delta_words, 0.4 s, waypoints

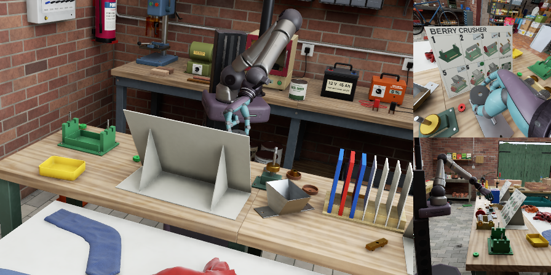R 166 561 1498, 19 87 -46, -90 -3 -43, 32, tips 15 15 125, 15 80 125, 6 45 63, -10 43 56, -22 42 51. Base. Camera 733, 3 37 93, 100 -9 0

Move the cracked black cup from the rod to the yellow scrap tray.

R left 171 down 19 away 51 cw 11 tipleft 3 close 15t501512498i501488498m500500500r500500500l500500500 B500500500
